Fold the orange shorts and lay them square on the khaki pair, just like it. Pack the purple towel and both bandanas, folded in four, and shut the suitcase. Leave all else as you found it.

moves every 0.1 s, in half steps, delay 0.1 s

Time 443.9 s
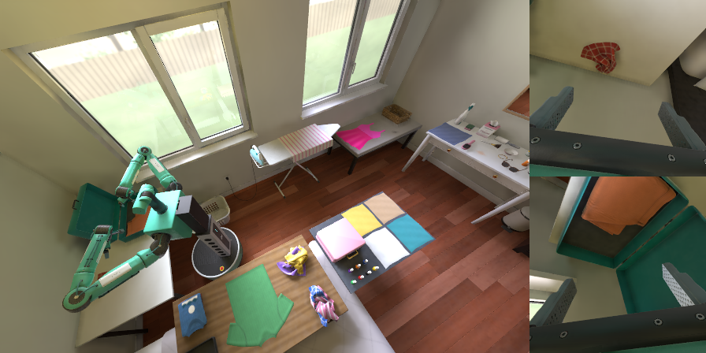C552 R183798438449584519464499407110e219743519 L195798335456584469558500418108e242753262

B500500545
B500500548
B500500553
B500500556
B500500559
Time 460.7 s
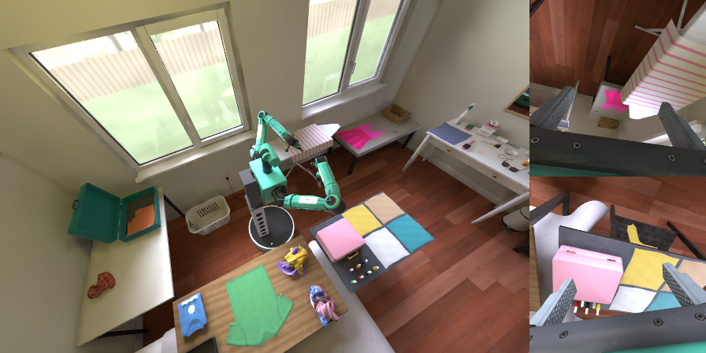C552 R593804460518597484563501578110e582745376 L555798560546583532443500582108e476746618

B556500500
B554500500
B552500500
B548500501
B545500500
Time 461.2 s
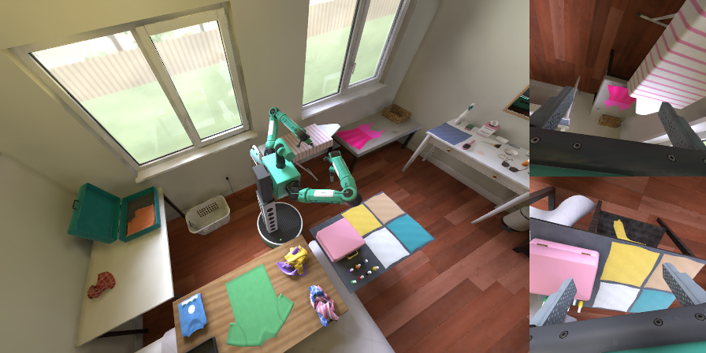C552 R623804472518597484563501578110e609745387 L584798573546583532443500582108e503746629

B542500500
B540500500
B537500500
B533500500
B529500500
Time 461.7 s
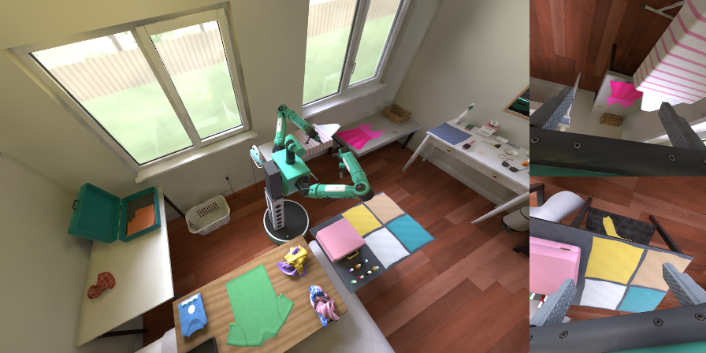C552 R642804481518597484563501578110e629745396 L603798581546583532443500582108e523746638

B525500500
B521500500
B518500500
B514500500
B510500500
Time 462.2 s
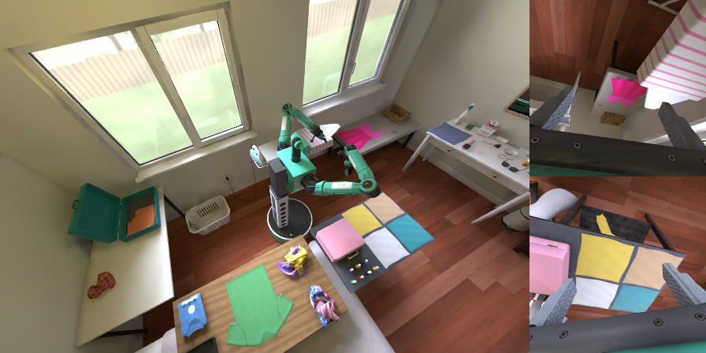C552 R652804485518597484563501578110e641745401 L613798585546583532443500582108e535746643

B506500500
hold
hold
R500496500499500497500 L501498498500502500500
R514488503491498488500 L522494498502512497500
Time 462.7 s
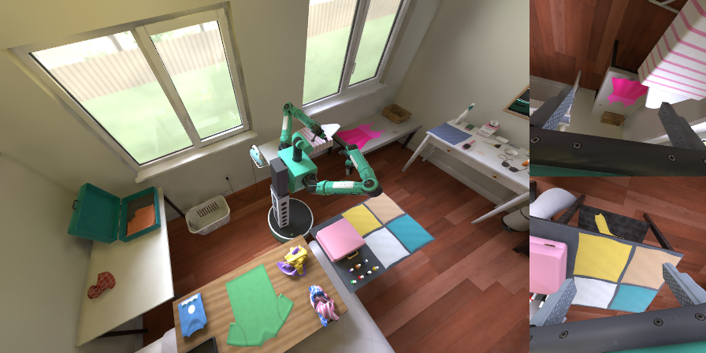C552 R655804486519597484563501578110e644745402 L616798586546583532443500582108e537746644

R530478508483496477500 L543488497502522492500
R537472512479496472500 L553486495503528490500
R537470512479496472500 L554486494503530490500
R535470511480496470500 L552486493503530490500
R535470508480496470500e492466551 L552484493503528490500e509514505
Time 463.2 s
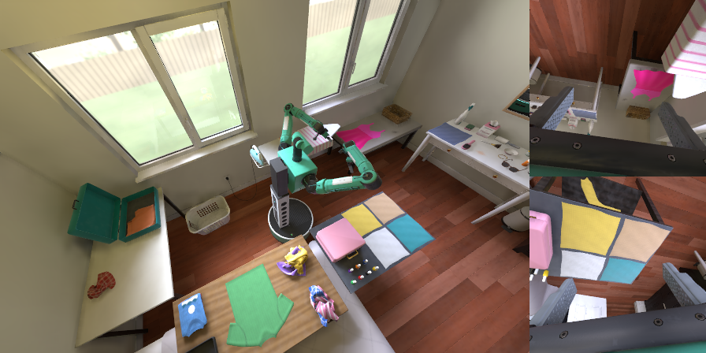C552 R663798488538587470561500580110e644739411 L628796585557579523462501592108e540749645

R535470508478494469500e490466551 L552484493504528489500e510512503
R532470509479494472500 L551486492505528491500
R519480506486498483500 L531490494503518495500
hold
R499498497501500498500
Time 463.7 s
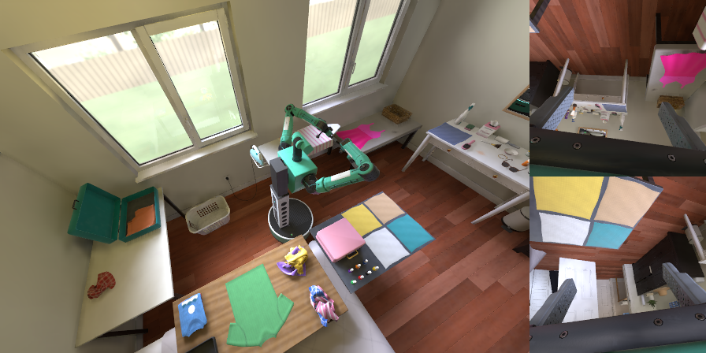C552 R671792491556572459558501581110e642731422 L640793584565575512481500598108e542752647

hold
R497498496
hold
R501500498 L500500500
hold
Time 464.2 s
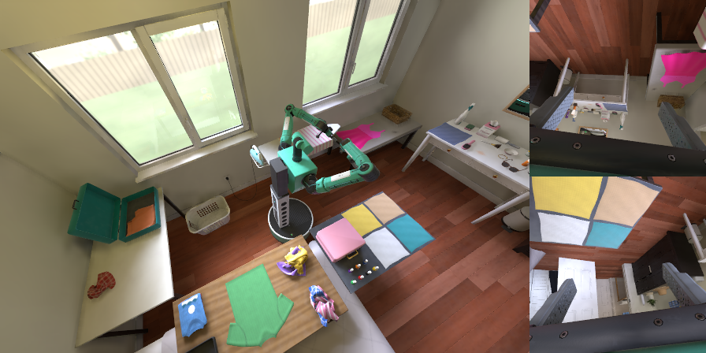C552 R671792491557572460558500582110e641731422 L639793584566574513481500598108e542752647

R499500497 L501500498
L499498497
hold
hold
B500500495
B500500481
